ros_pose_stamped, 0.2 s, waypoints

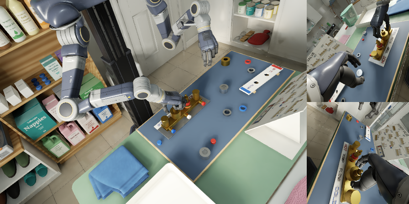R 412 -41 92, 0 -2 -100, 34 94 -2, 53, tips 15 13 124, 24 81 125, 6 80 126, -10 41 65, -22 39 58. L 384 224 189, 0 0 -100, -82 57 -1, 38, tips 15 -20 124, 24 -73 125, 6 -74 125, -10 -41 66, -21 -39 59. Base. Camera 894 -388 780, -62 33 -71, 64 74 -22
right_pose: {position: {x: 0.4118, y: -0.0412, z: 0.0925}, orientation: {x: 0.175, y: 0.985, z: -0.008, w: 0.001}}
right_gripper: {position: 0.0526}
right_thumb: {thumb_x: 0.0150, thumb_y: 0.0129, thumb_z: 0.1244}
right_index: {index_x: 0.0238, index_y: 0.0806, index_z: 0.1255}
right_middle: {middle_x: 0.0059, middle_y: 0.0804, middle_z: 0.1257}
right_ring: {ring_x: -0.0098, ring_y: 0.0411, ring_z: 0.0646}
right_little: {little_x: -0.0216, little_y: 0.0395, little_z: 0.0583}
left_pose: {position: {x: 0.3837, y: 0.2236, z: 0.1888}, orientation: {x: -0.462, y: 0.887, z: -0.003, w: 0.001}}
left_gripper: {position: 0.0384}
left_thumb: {thumb_x: 0.0149, thumb_y: -0.0200, thumb_z: 0.1244}
left_index: {index_x: 0.0237, index_y: -0.0730, index_z: 0.1253}
left_middle: {middle_x: 0.0062, middle_y: -0.0737, middle_z: 0.1255}
left_ring: {ring_x: -0.0103, ring_y: -0.0405, ring_z: 0.0657}
left_little: {little_x: -0.0210, little_y: -0.0388, little_z: 0.0592}
base: {forward: 0.0000, left: 0.0000, turn_left: 0.000}

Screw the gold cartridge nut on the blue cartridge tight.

right_pose: {position: {x: 0.4129, y: -0.0401, z: 0.0938}, orientation: {x: -0.049, y: 0.999, z: -0.004, w: 0.000}}
right_gripper: {position: 0.0529}
right_thumb: {thumb_x: 0.0151, thumb_y: 0.0127, thumb_z: 0.1244}
right_index: {index_x: 0.0238, index_y: 0.0807, index_z: 0.1255}
right_middle: {middle_x: 0.0059, middle_y: 0.0803, middle_z: 0.1257}
right_ring: {ring_x: -0.0098, ring_y: 0.0406, ring_z: 0.0654}
right_little: {little_x: -0.0214, little_y: 0.0395, little_z: 0.0583}
left_pose: {position: {x: 0.3834, y: 0.2248, z: 0.1886}, orientation: {x: -0.465, y: 0.885, z: -0.001, w: -0.001}}
left_gripper: {position: 0.0390}
left_thumb: {thumb_x: 0.0148, thumb_y: -0.0193, thumb_z: 0.1244}
left_index: {index_x: 0.0236, index_y: -0.0728, index_z: 0.1253}
left_middle: {middle_x: 0.0062, middle_y: -0.0747, middle_z: 0.1258}
left_ring: {ring_x: -0.0104, ring_y: -0.0405, ring_z: 0.0654}
left_little: {little_x: -0.0209, little_y: -0.0386, little_z: 0.0598}
base: {forward: -0.0003, left: 0.0002, turn_left: 0.000}
